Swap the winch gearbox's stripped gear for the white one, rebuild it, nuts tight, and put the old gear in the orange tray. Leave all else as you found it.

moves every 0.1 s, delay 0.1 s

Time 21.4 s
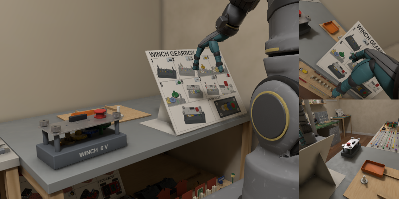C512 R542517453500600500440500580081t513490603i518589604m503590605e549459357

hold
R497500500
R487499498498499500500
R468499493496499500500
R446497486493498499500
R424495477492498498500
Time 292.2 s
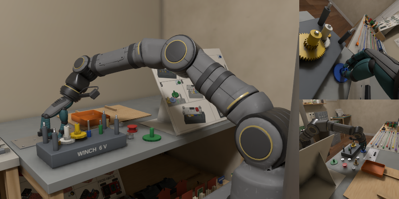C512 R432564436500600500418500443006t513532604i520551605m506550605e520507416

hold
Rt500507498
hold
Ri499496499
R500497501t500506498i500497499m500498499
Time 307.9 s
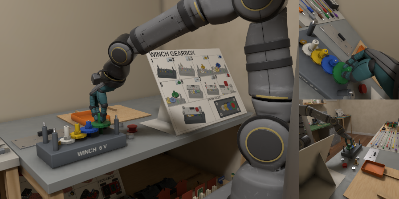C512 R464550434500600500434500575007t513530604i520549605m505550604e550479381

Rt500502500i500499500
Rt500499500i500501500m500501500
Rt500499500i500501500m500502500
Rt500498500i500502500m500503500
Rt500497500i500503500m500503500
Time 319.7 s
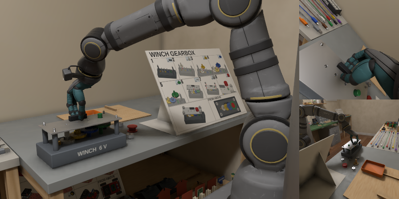C512 R450547429502600499435502576021t513523604i520557604m506557605e540481384

Rt500498501m500504501
Ri500504501
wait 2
R501497502t500496500i500506500m499505500
R502491504499499500500
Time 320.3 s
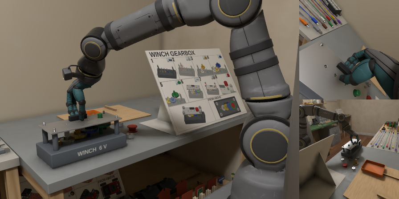C512 R450547429502600499435502576027t513521605i520561605m506560605e540481384

R508484511500497500500i500506500m500503500
R515479519500493500500i500498500m500499500
R526482531500489501500i500496500m501498500
R533490541500485501500m500498500
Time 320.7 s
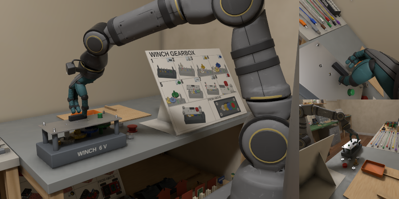C512 R453542432502600499432502573034t513517605i520565606m505564605e543480385

R538503547501482501500i500498500
R538516548501481501500m500499500
R535531542501480501500i500499500
R529541536501481501500
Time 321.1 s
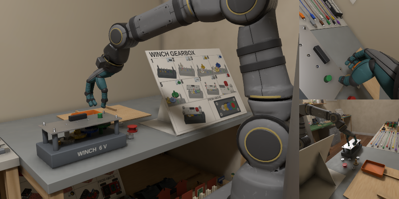C512 R464543446501600499419502559032t513517605i520562606m505562605e546480387

R521546526501483501500
R514545517501487501500
R508536509500492501500
R504525504
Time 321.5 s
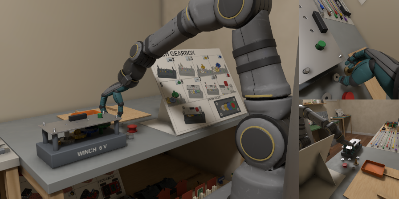C512 R471557455500600500410500543032t513517605i520562605m505562605e544482393

R502514502500498500500
hold
hold
hold
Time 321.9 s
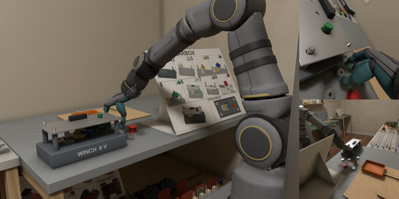C512 R471562455500600500409500541032t513517605i520562605m505562605e543482394

hold
R499503500
R499506500
R499511500
R500513500t500503500i500497500m500497500
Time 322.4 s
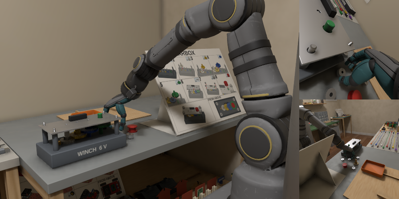C512 R471564455500600500409500541032t513517605i520562605m505562605e543483395

R500513500i500498500m500498500
R500511500t501508499i500496499m500496499
Rt500501500i500499500m500499500
Rt500505499i500496499m500497499
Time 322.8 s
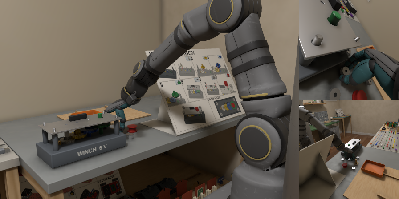C512 R471568455500600500409500541024t513522604i520558605m505558605e542483396

Rt500499500i500499500m500499500
Rt500501500i500498500m500498500
Rt500503501i500497501m500496501
Rt500503500i500496500
Rt500504500i500495500m500495500
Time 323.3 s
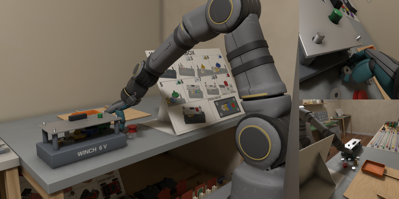C512 R471568455500600500409500541018t513524605i520555606m505555606e542483397

Rt500503499i500498499m500499499
Rt500508498i499497499m500497498
Rt501513496i499495498m500495497
Rt501515495i499494498m500494497
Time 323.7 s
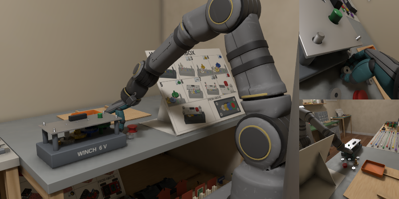C512 R471568455500600500409500541016t513525604i520554605m505554605e542483397

Rt501514496i499493498
Rt501513496
Rm499494498
hold
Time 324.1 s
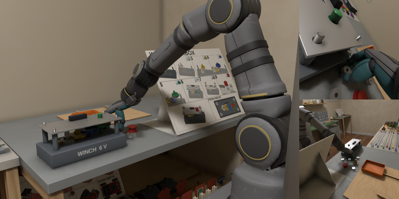C512 R471568455500600500409500541015t513526604i520554605m505554605e542483397

hold
R501495500
R501489500
R500477500500499500500
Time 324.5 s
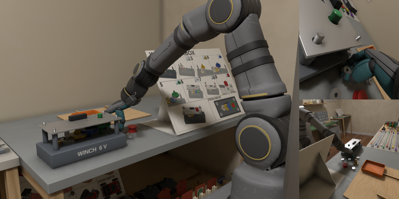C512 R471567455500600500409500541015t513526604i520554605m505554605e542483396

R500466500500496500500
R501453497500485500500
R502443493500473500500
R503439487500462500500
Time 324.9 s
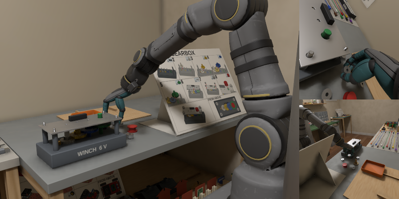C512 R471556454500600500406500533015t513526604i520554605m505554605e544482394

R504438482500456500500
R506441474500454500500
R507446468499454500500
R508459465499458500500
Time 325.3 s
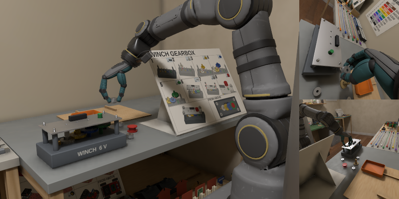C512 R473535447500600501402500482015t513526604i520554605m505554605e546481394

R507475465499463500500
R506497468499467500500
R505515473499470500500
R504530481499474500500
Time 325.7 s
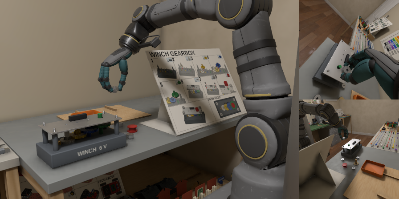C512 R475531436500600500416500446015t513526604i520554605m505554605e546482394

R503536488499479500500
R502533494499487500500
R501525498
R500514500
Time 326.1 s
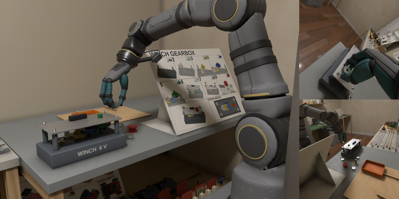C512 R476541433500600500427500431015t513526604i520554605m505554605e544483396

R500507500500499500500
hold
hold
hold
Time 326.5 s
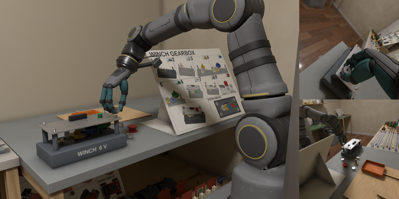C512 R476543433500600500428500431015t513526604i520554605m505554605e544483397

hold
R501500501
R501501502
R501502502
R501503502
R501503501
R500503501
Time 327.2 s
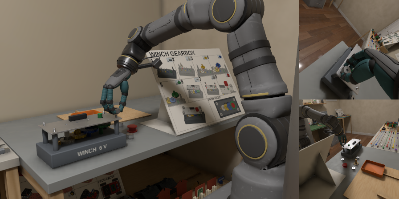C512 R476544433500600500428500431015t513526604i520554605m505554605e544483397

R500503500
R500503500
R500503500
hold
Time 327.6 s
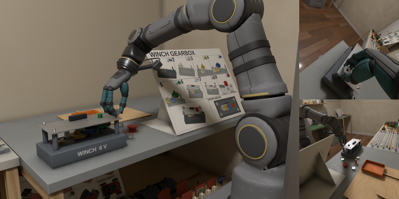C512 R476545433500600500428500431015t513526604i520554605m505554605e544483397

hold
hold
hold
R501499501500512500500t501514496i498491498m500493498
R501499501500525500500t501515495i498491497
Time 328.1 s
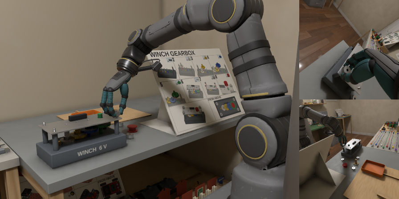C512 R476546433500600500428500431015t513526604i520554605m505554605e544483397

R501499500500545500500
R500500500500560500500t502515495
R501500500500570500500
R501500500500573500500
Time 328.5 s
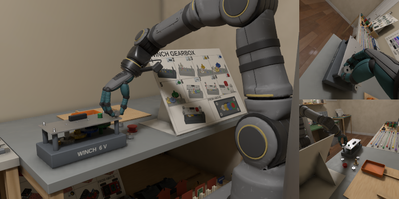C512 R476546433501600500404500473015t512526604i520553605m505554605e551479385

R500499500501569500500
R500499500501565501500
R500499501501561501500
R499499500501559501500
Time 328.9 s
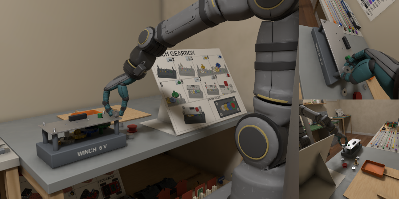C512 R476546433501600499412501547015t513527604i520554605m505554605e557479373

R499500500501558500500e486502486
R499500500501562499500
R499501501501566499500
R499500501501571500500
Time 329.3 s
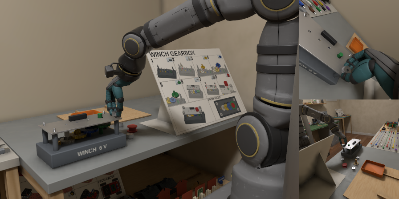C512 R476546433501600498458502591015t512527604i520554605m505554605e552479372

R500498502502574501500m500491496
R500498503503568501500
R500499503502556500500t502512496m500492497
R500499502502522499500t501506498i499496499m500497499
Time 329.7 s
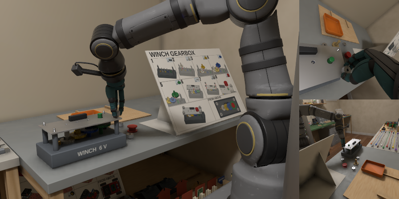C512 R475546433499600499533502594015t512526604i520554605m505554605e544482395

R500499502501483499500t500501500i500501500m500501500
R501499501500450499500t501500500i500502500m500502500
R501501500499432499500t501500500i500503500m500502500
R502501500500428499500t500499499i500503500m500502500
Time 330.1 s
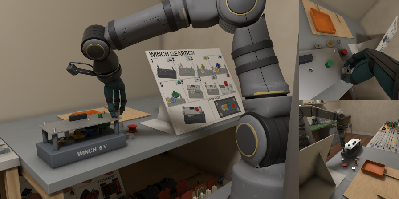C512 R475546433499600499527501596018t512524604i520555605m505556605e546481392

R501500502501429500500t500497500i500504500m500503500
R500496504502433502500t500497500m500503500
R499495504502437503500i500502500
R500496504502440503500t500498500i501500500m500501500
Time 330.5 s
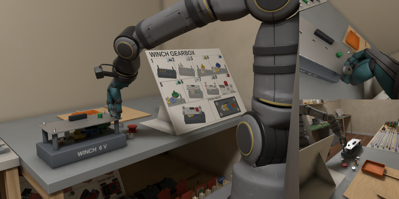C512 R476546432502600498444502583025t512522604i520559605m505559605e554479369

R500498503501440502500i500499500
R500500503500438501500t500498500m501499500
R499500502500435501500
R499500502500431501500
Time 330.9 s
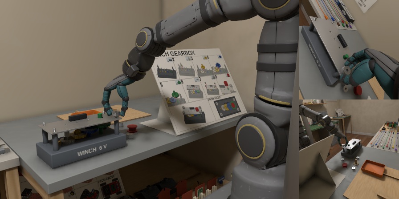C512 R476546433501600500408501539026t512521604i520559605m505560605e556478375

R499500501499427501500t501504500i500496500m500495499
R499500501499424501500
R500500501499439501500i500496500m500495500
R500500501498472501500t500503500i500496500m500496500
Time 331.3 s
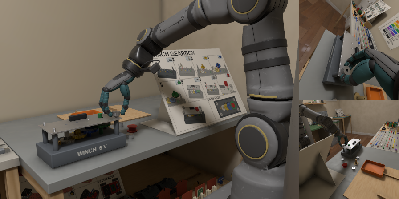C512 R475546433501600501411501454020t513523604i520556605m505555605e546481392

R501500500499510501500t500498500i500499500m500496500
R501500500499542500500t500501500m500499500
R501500500500561500500t501507498i499497499m500498499
R501500500499571500500t501514496i499493498m500494497
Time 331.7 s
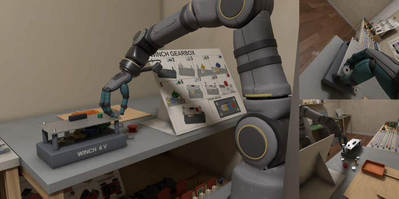C512 R475546433500600500408500462018t513523604i520555605m505553605e550480387

R501499500500572500500t501515496i499492498m499493497
R500499500500569501500t502514496i499492498m499492497
R500498500501564501500
R499499500501560501500i499491497e498502472
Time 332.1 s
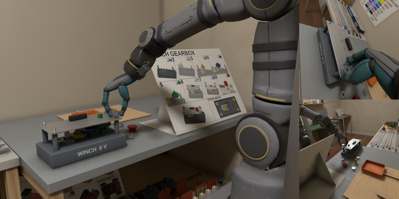C512 R476546433502600499404502529015t512526604i520554605m505553605e556478377

R499499500501559501500
R499500500501560500500
R499500500501564500500
R499500501501568499500
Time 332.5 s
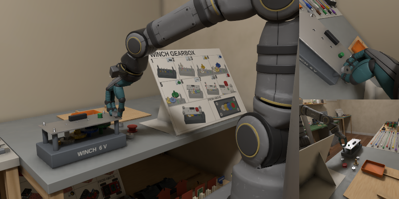C512 R476546433501600498449502586014t512526604i521553605m505552605e553479370

R499498501502573500500
R499497502503573501500
R499497503504564501500
R499498502503545500500t502509498i498494499m500495498
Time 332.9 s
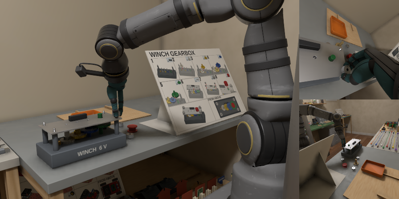C512 R476546433500600497523502597014t512526604i521553605m505552605e546482394

R500498502502506500500t501503499i500499499m500499499
R500498502501469500500t501500500i500502500m500501500
R501499500500441500500t501500500i501502500m500501500
R501501500500430499500t501500500i500503501m500502500
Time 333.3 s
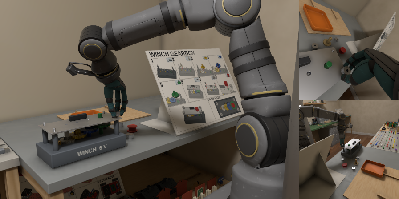C512 R475546433499600499528501596018t511523604i521554605m505553605e548480389

R500501501501429500500t500499499i500503500m500502500
R499499503502431501500i500503500m500503500
R499496504502435503500t500498500
R500496504502438503500
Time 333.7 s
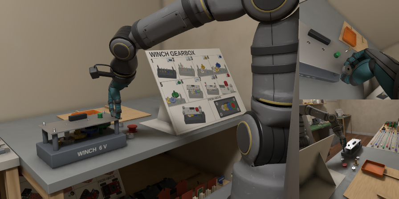C512 R476547432502600498453503588022t512523603i521558605m504557605e553479369

R500497503501440502500m500502500
R500499503501439501500t501498501i499500500
R499500502500437501500m501501500
R499500501500433501500
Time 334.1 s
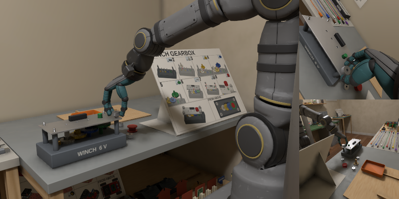C512 R476546433501600500409501541025t512521604i521559605m505559605e556479376

R499500501500429501500t501502500i499498500m501498500
R499500501500426501500t500506500i500495500m500495500
R500500501499425501500i500495500m500495500
R500501501498442501500t500505500i500495500m500495500
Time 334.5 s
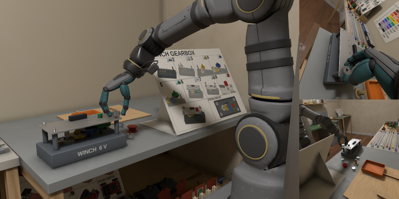C512 R475546433501600501406501466020t513523605i520556605m505556605e548481390

R501501501498464500500t500499500m500495500
Ri499500500m500497500
Rt501507498i499496499m500498499
Rt501514496i499493498m500495497
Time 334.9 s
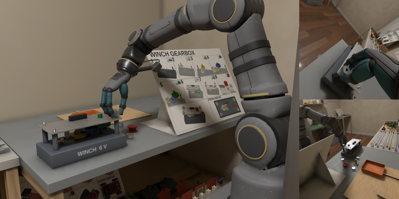C512 R475546434500600500427500431018t513523605i520555606m505552606e544483397

R501500500500500500500t502518494i499490497m499493496
hold
hold
R501500499500512500500t501511497i499493498m500496498
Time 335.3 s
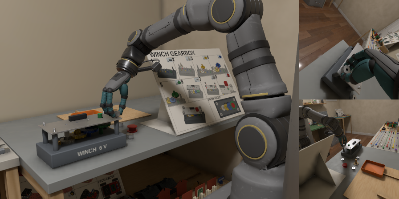C512 R475546434500600500428500431014t513526604i520554606m504552605e544483397

R501499498500525500500
R501499498500544500500
R501499499500559500500t503514496i499492498m500494498
R501500499500570500500t504516495
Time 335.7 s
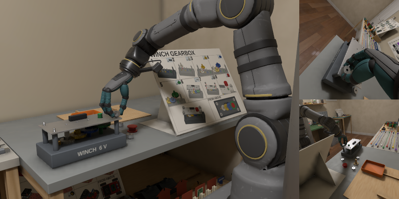C512 R475546433500600500411500455015t511525604i520553605m505552605e547481392

R501500499500574500500m500493498
R501499499500573501500t505516495i498492497
R500499499500570501500i498491497e508500456
R500499500501567502500e493503457
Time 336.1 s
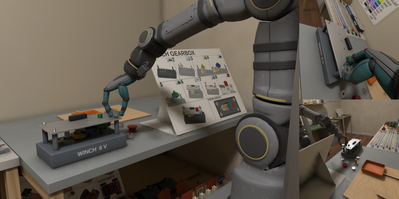C512 R476546433501600500405502532014t511527604i521554605m505553605e555479378

R499499500501566501500
R499500500501566500500e470508467
R499499500501569500500
R499498501501573500500e446517475
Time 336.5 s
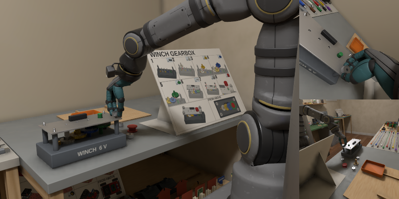C512 R476546433500600498458502591014t511527604i521554606m505552605e549480363

R499498501502576500500
R499500501502573500500
R499501501501562499500
R499502501500537499500t503510497i499494498m500496498
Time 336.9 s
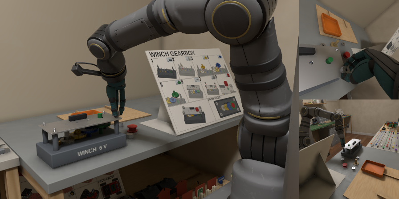C512 R476546433500600500535500594014t512526604i521554605m505552605e528489356

R500500502500498500500t500502500i500499500m500499500
R500499501500462500500t500499500i500501500m500501500
R500498501500438501500t500499500i500502500m500502500
R500500500500428500500t500499500i500503500m500503500
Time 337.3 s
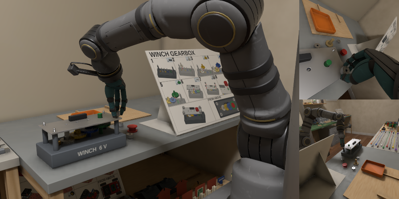C512 R476545433500600500516500599018t512524605i521555606m505553605e534486357

R500504500499427500500t500498500i500503500m500503500
R500506500500429499500t501496500i500504500m500506500
R500505501500432499500m501504500
R500501502501435500500i499501500m501503500
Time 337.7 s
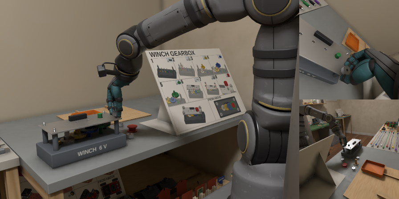C512 R476546433500600499448501586025t512521605i521559606m505558605e550480364

R500500503501435501500
R500499503500434501500
R500499502500431501500
R499498502500428502500
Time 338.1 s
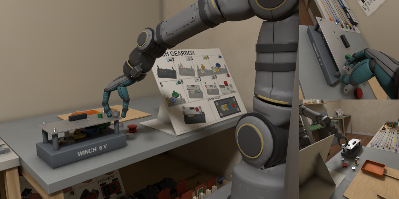C512 R476546433502600500402502522027t512520605i520559606m505560606e555478377

R499497501500425502500t500506500i500494500m500494500
R499497501499424502500
R500497501499442502500t500506500i500494500m500494500
R500498501499475501500t500501500i500494500m500494500
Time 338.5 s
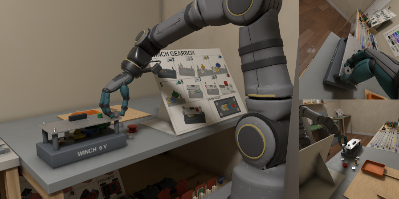C512 R476546433501600501412501453019t513523605i520554606m505555606e549480389

R501498500499513501500t500502499i500497499m500499499
R501498500499545500500t500508497i499496498m500497498
R501498500500563500500t501515496i499495498m500495497
R501498501500572500500t502518494i499493497m499492496
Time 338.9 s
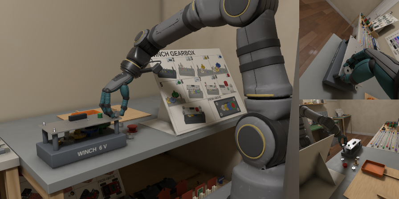C512 R476546433501600500404501473016t512525604i520552605m506554605e550480387

R501498501500572501500t503517495i499492498m499491497
R501498501500568501500
R500498501501563501500
R500498501501560501500t502514495i498491497m500490496
